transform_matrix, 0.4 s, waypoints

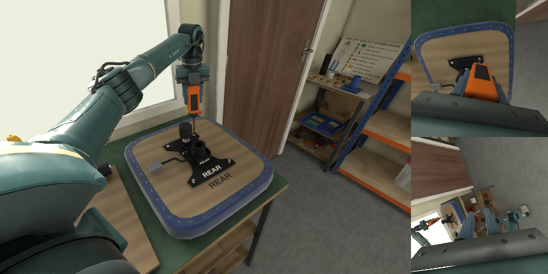R 403 -420 292, 34 54 -77, -33 -70 -64, 24. L 568 479 235, -1 -1 -100, 80 -60 -1, 42. Base. Head 38 38. Camera 95 52 558, 62 49 -61, 62 -79 0
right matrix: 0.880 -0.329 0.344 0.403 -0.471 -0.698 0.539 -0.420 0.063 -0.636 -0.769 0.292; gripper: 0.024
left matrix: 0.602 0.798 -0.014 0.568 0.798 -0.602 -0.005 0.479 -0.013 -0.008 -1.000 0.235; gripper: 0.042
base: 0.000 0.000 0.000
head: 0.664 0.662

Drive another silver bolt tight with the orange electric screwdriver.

right matrix: 0.880 -0.330 0.342 0.405 -0.471 -0.699 0.538 -0.419 0.061 -0.634 -0.771 0.291
left matrix: 0.603 0.797 -0.016 0.568 0.797 -0.603 -0.011 0.483 -0.018 -0.006 -1.000 0.220; gripper: 0.032
head: 0.661 0.662
